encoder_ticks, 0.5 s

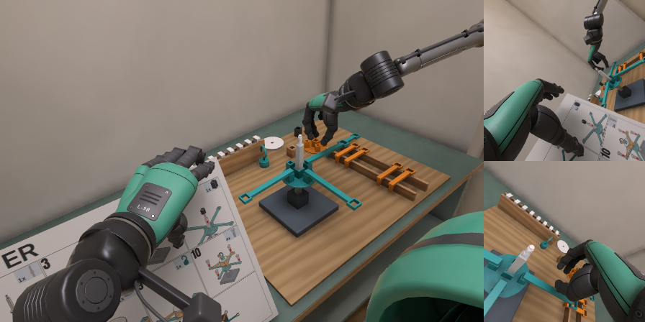R joints 115 49 -109 123 52 -72 84, 509 -120 175, 14 -5 -99, 99 -2 14, 18, tips 15 30 124, 24 63 126, 6 63 125, -10 41 63, -22 40 58. L joints -5 40 37 134 102 -67 -46, 404 251 266, 54 -39 -74, -34 70 -62, 96, tips 15 12 123, 21 -106 124, 4 -106 125, -13 -107 122, -28 -104 102. Torso joints 254. Base. Camera 75 360 565, 70 -43 -57, -57 -82 -9
3361,2601,802,3446,2638,1230,3003,18,15,30,124,24,63,126,6,63,125,-10,41,63,-22,40,58,1988,2501,2471,3571,3204,1291,1523,96,15,12,123,21,-106,124,4,-106,125,-13,-107,122,-28,-104,102,254,0,0,2048

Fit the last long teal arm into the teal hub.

3297,2677,765,3268,2644,1432,2822,18,15,30,124,24,63,126,6,63,126,-10,41,66,-22,39,59,1989,2501,2472,3572,3204,1291,1525,96,15,12,123,21,-106,124,4,-106,125,-13,-107,122,-28,-104,102,253,0,0,2048
